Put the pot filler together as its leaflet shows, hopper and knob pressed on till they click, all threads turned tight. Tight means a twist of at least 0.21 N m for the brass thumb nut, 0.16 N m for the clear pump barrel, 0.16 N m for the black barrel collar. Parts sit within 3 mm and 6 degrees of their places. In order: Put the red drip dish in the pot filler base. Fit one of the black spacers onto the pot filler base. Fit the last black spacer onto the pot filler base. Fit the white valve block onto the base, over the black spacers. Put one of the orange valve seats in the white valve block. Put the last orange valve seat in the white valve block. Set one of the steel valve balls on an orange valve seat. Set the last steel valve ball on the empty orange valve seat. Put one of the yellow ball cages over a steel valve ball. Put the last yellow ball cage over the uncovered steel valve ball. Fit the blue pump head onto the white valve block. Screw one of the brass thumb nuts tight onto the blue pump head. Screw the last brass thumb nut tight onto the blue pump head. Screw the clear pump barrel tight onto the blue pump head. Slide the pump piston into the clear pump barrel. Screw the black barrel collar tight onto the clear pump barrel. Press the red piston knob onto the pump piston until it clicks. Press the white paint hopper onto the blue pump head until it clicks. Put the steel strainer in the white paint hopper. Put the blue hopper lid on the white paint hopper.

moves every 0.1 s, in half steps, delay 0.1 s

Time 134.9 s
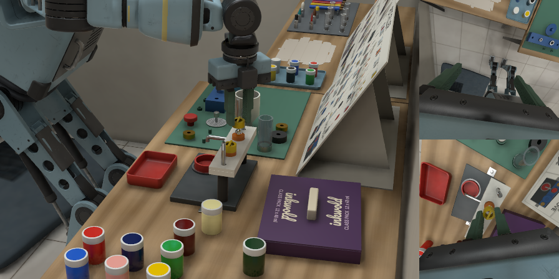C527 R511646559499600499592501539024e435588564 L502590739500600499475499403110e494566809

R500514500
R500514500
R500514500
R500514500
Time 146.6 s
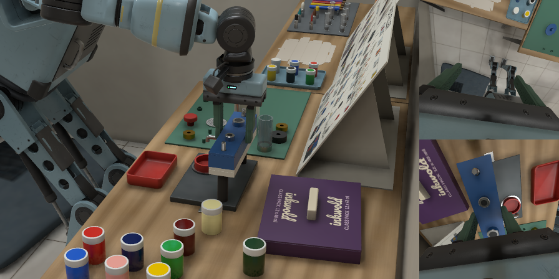C527 R509651551499600500404499527050e434585564 L502590739500600499475499403110e494566810

hold
R500500500500500500500
hold
hold
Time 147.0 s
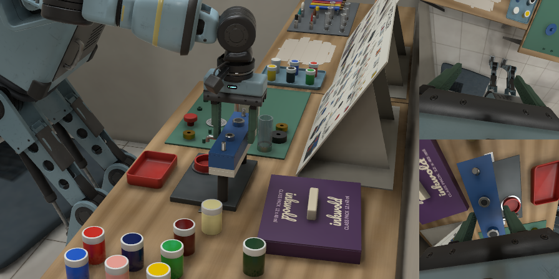C527 R509651551499600500404499527057e434585564 L502590739500600499475499403110e494566810

R500478500
R499454501500498500500
R496438513500484500500
R487440527500468500500e482470499
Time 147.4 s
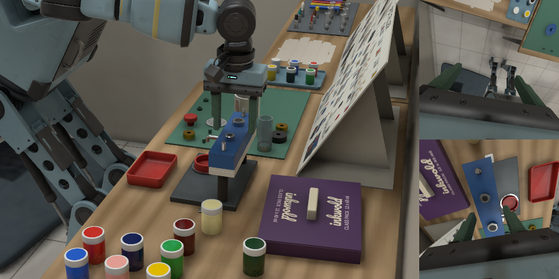C527 R509644551499600500403499526057e434583564 L502590739500600499475499403110e494566810

R479456544500448500500
R472478557499432501487
R469498562499424501500
R470510564500422500500
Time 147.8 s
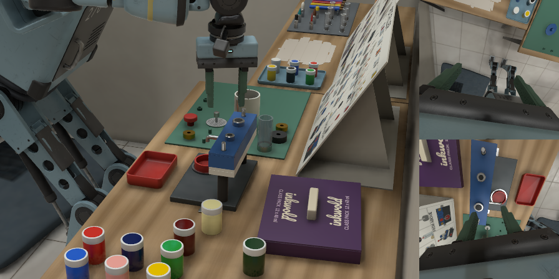C527 R504637561499600499401499484044e429579563 L502590739500600499475499403110e494566810

R469522562501424501500
R469528562501424501500e482506493
R470534561500426500500
R473536561500426500500
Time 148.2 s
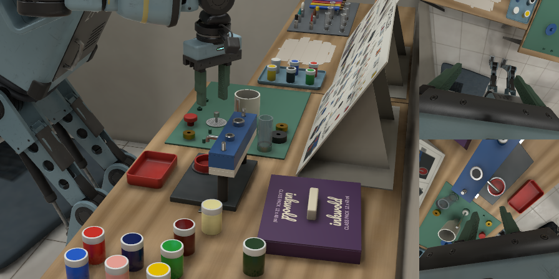C527 R498641575499600499426499433044e424581561 L502590739500600499475499403110e494566810

R470540561501428501500
R472542559501428501500
R470546558501430501500e501510499
R472550557501432501500e506508500
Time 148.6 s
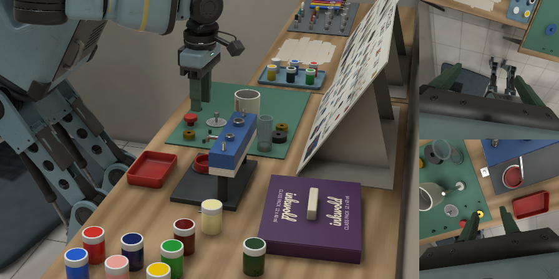C527 R492650588499600498472498404044e422584560 L502590739500600499475499403110e494566810

R475554554500434500500e508512500
R476556550500440500500e513514501
R485550535501458501500
R490538521501476501500
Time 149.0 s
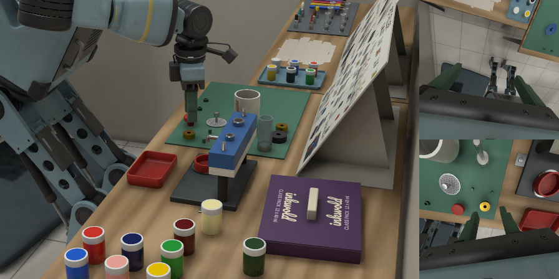C527 R487662599499600498517498402044e424586560 L502590739500600499475499403110e494566810

R496522510501488499500
hold
hold
hold
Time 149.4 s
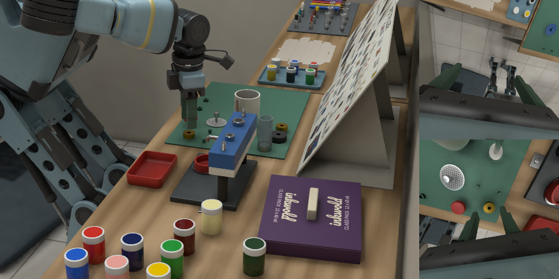C527 R486666601499600499525499403044e426588560 L502590739500600499475499403110e494566809

R501518499
R501534499
R500540500
R500534500
